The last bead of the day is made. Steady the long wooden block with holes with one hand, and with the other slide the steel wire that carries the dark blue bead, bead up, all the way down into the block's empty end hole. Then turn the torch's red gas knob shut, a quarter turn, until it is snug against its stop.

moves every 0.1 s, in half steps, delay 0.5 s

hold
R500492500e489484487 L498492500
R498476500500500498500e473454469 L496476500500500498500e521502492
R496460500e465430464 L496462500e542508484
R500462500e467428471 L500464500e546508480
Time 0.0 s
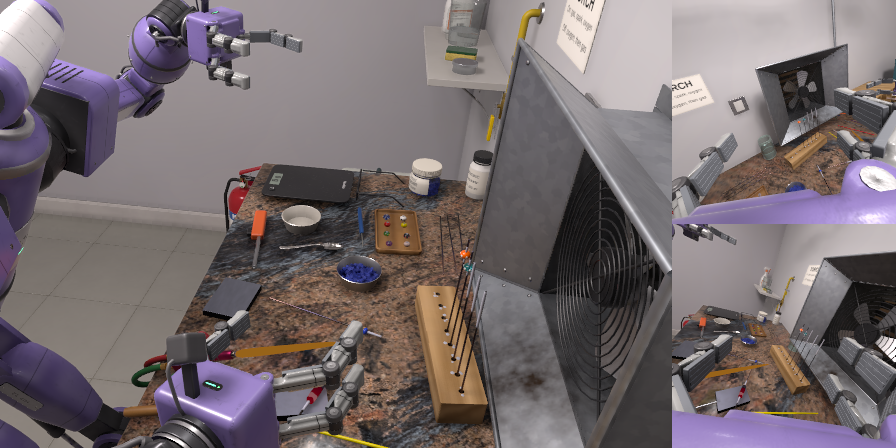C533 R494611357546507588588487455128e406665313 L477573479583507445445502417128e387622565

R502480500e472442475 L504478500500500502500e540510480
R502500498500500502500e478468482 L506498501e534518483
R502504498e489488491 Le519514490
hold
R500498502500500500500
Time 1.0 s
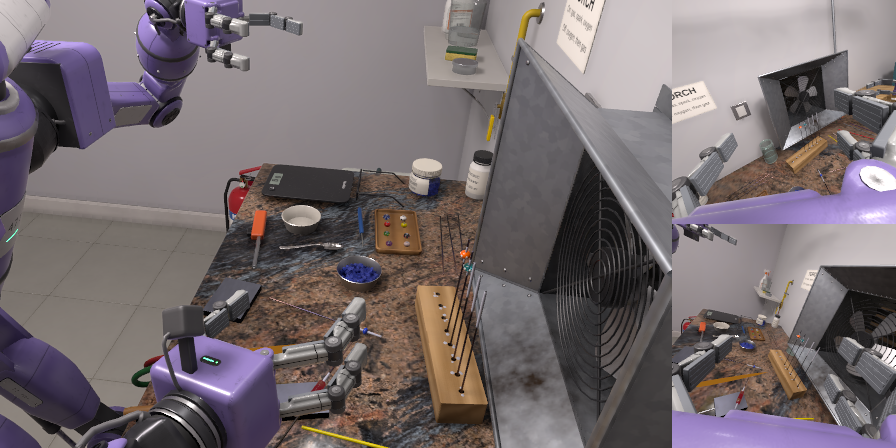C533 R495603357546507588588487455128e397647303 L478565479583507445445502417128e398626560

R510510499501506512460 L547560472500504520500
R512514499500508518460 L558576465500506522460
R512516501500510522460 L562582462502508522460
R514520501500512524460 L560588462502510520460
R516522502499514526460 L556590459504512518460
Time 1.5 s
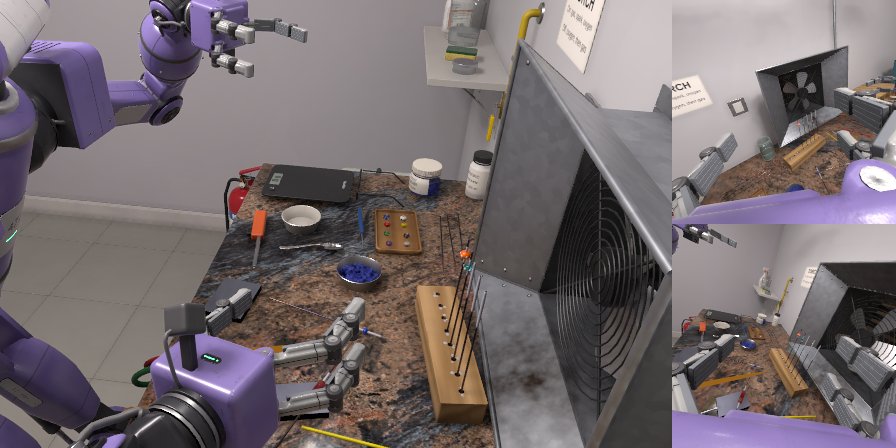C533 R495604357547508588588489454118e396647303 L481569478582511444444500417127e399624560

R518522502501514528460 L552592457505514515460
R518522502501514528478 L546592456507514511460
R518520502500514524500 L541594454509516509474
R514518501500512522500 L535594453511516507500
R512514501500508518500 L527588454511516507500
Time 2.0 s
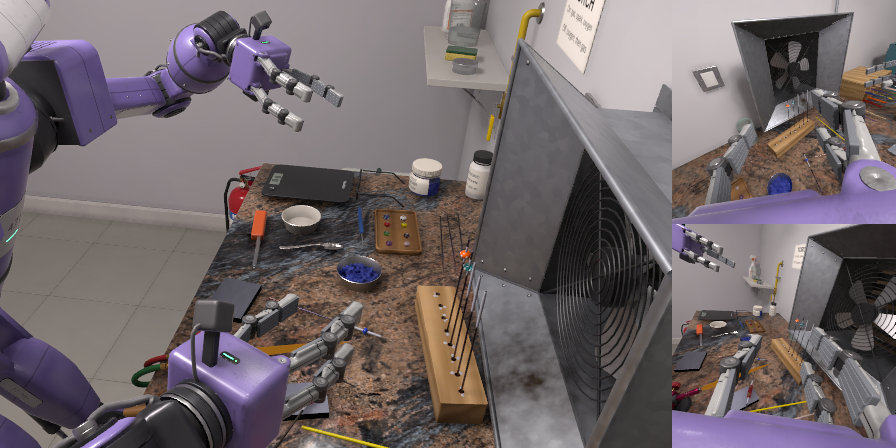C533 R499609358553519582583508445044e394640298 L498593467573529438438489422070e407620560

R510512501501506514500 L520576460512514505500
R506506501499506510500 L513554471510508503500
R502504500499504506500 L506532482508504503500
R500502500 L501514494
hold
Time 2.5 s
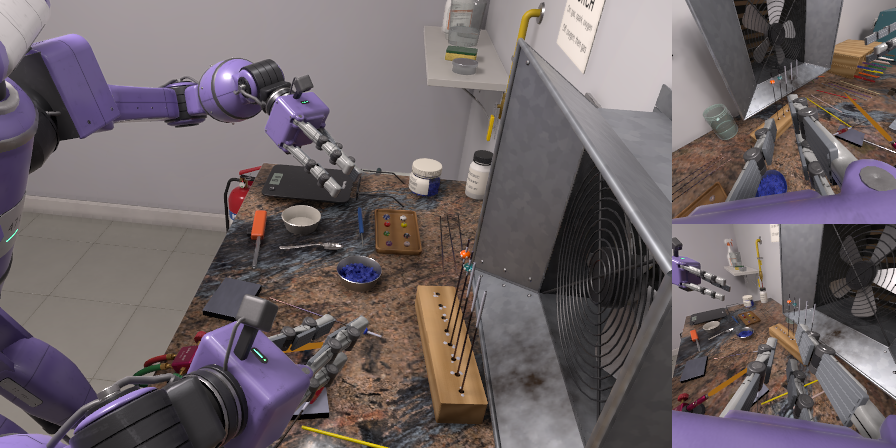C533 R503614358556531577573525436022e394632294 L508616456562539432430489430024e416624555

hold
hold
L500500500
R500502500 L500502500
Re498498504 Le496494498
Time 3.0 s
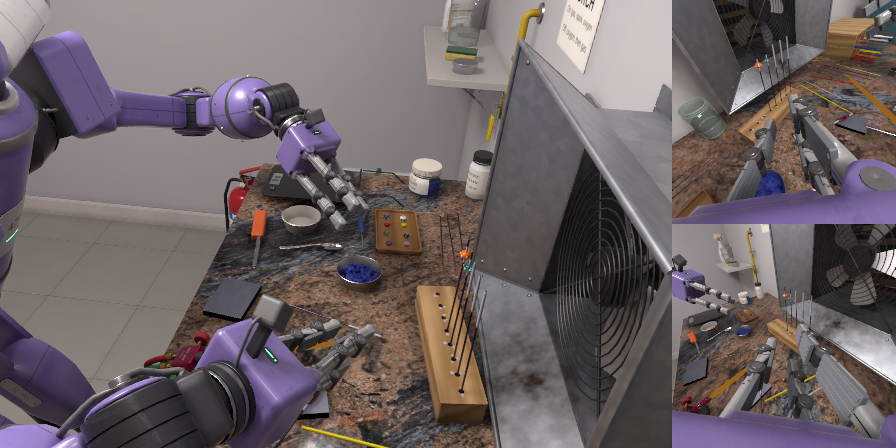C533 R504615358557535575569530434022e395628293 L511627450557545431426491433024e422628550

R500504500e495492508 L500504500e490488495
Re493486509 Le487484493
R500506500500500502500e491486511 Le485484492
Re491482513 L500504500e483480490
Re489482515 L500504500500500502500e481476488
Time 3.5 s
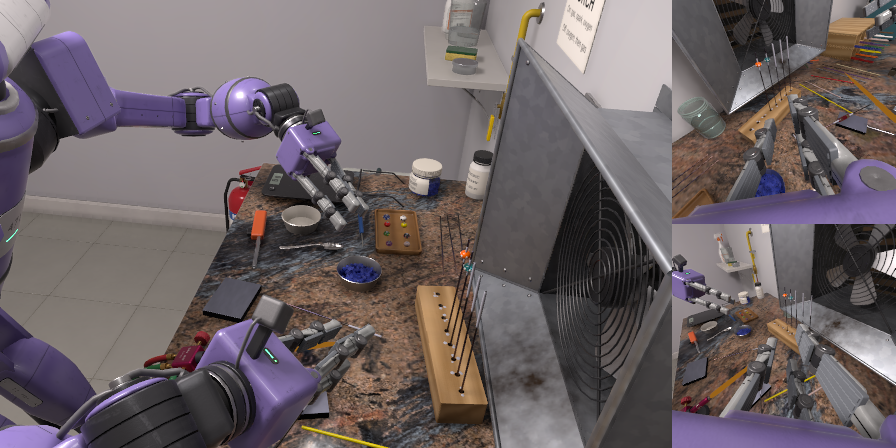C533 R504616358557535575569530434022e395628293 L511627451557545431426491433024e422628551

R500504500e489480515 Le479474488
Re488480517 L500504500e479476488
Re490480517 Le479476486
R500502500e490480515 L500502500e481476486
R500500500e493484513 L498500500e485480489
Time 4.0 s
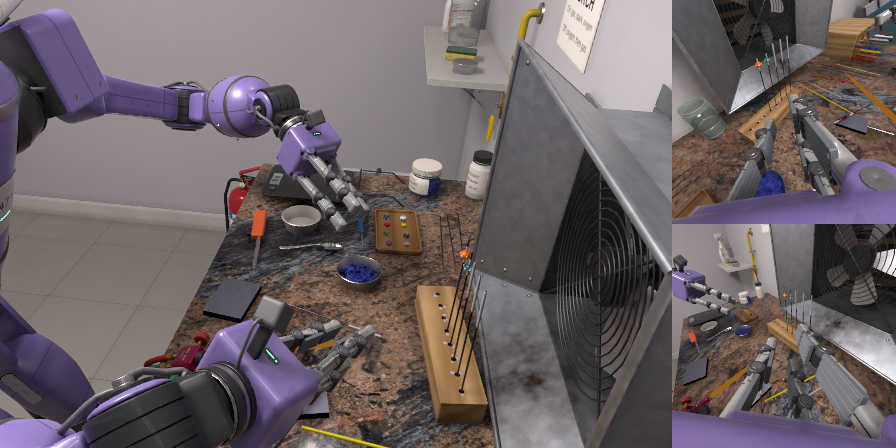C533 R504616358557535575569530434022e393625295 L511627450557545431426491433024e418624549

R500500500e495488512 L498500500e487484491
R500498500e495490508 L500498500e491488491
R500496500e496492504 L500496500500500498500e494492495
L500500500
hold
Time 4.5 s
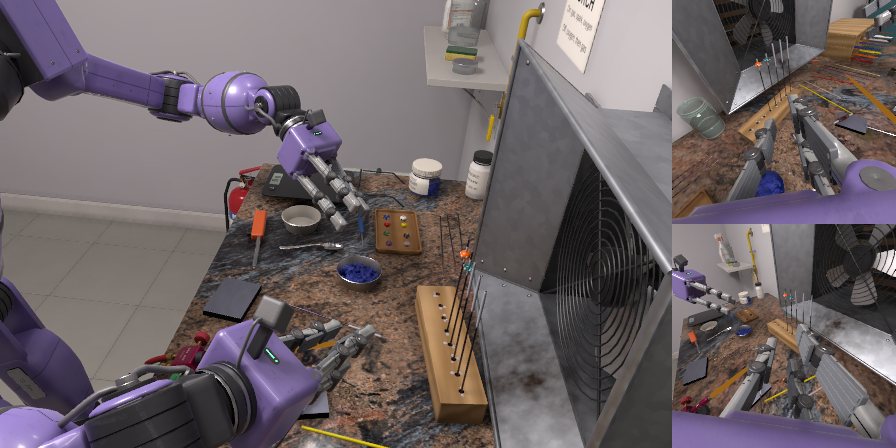C533 R504616358556535575569530434022e390620300 L511627450557545431426491433024e412617545

L502494500500500500500
hold
hold
R496496504506500501503 L500500502500498502497
R491494507514502501500 L502502502498498504500
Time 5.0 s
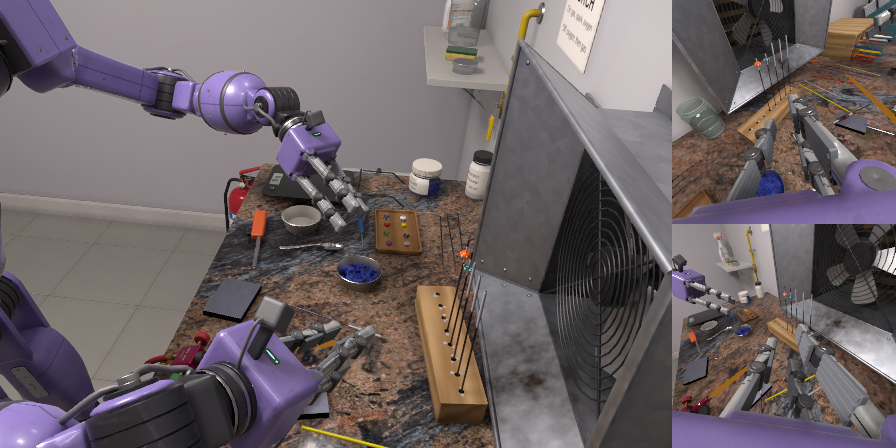C533 R504616359556535575569530434022e389618302 L511627450557545431426491433024e410615543

R483490512524502504500 L506504503495496506500
R476486518533502507500 L508506503493494507500
R472484523541504510500 L510508505493490511500
R469484527545504510500 L512512505491488513500
R469482529547506513500 L515514508489486515500
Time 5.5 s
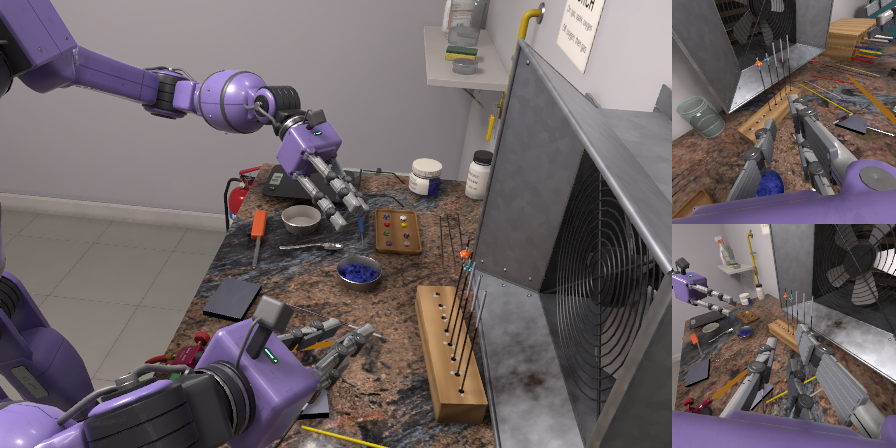C533 R504615359556533576569532435022e389618302 L511627451557545431427490433024e410615543

R471484533547508517500 L517518508486486519500
R472486538544510518500 L517516508486484519500
R474492542540512522500 L517516508486484519500
R479496546536514528500 L517518508486484519500
R485498549529516529500 L515518508486486519500
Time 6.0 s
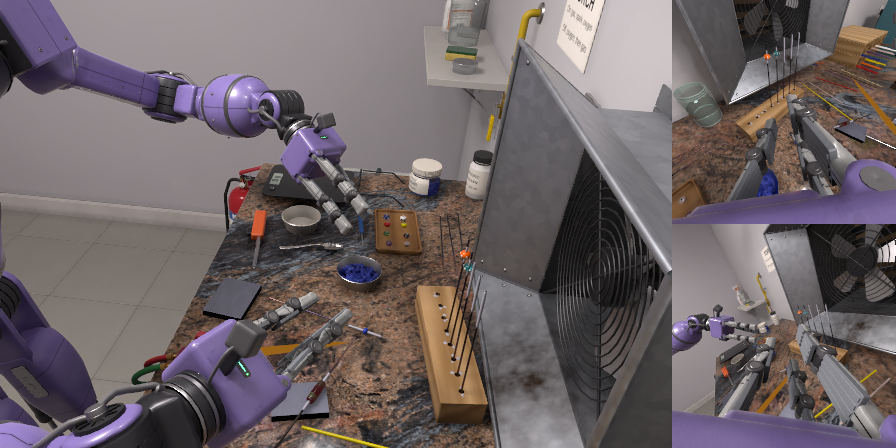C533 R497612365557510581562559449025e381628307 L514630452558546432434478428021e411616542

R492502539518514524500 L511514507489488513500
R496504526508508517500 L508508505493492507500
R500506518503506512500 L506506503495494506500
R500504518503506512500e516442459 L506504501495496506500
R500506518503506514500e518440464 L506504503495496506500
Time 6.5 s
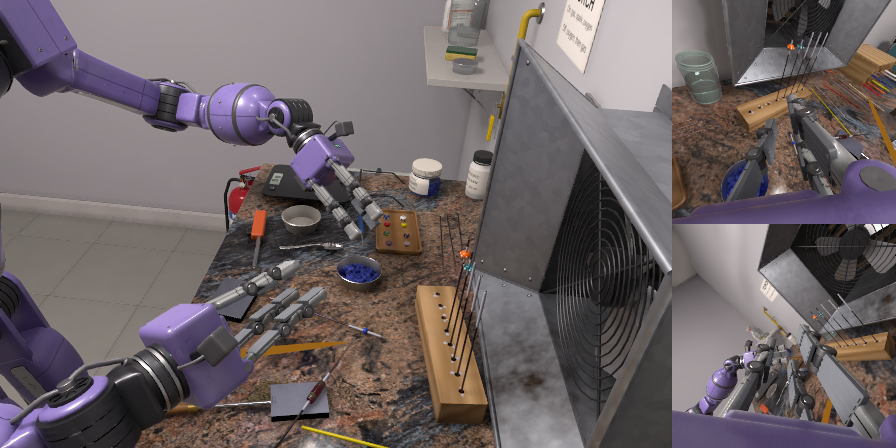C533 R490609376567494574540586470025e370635311 L518635454559547434450457425021e412620539

R500504520503506514500 L506504503495494506500
R497500530503504514500 L508506503495494508500
R501510532500506520500 L508514505495492512500
R507514529498510524500 L510508505493492509500
R509512529498512524500 L510506505493492509500
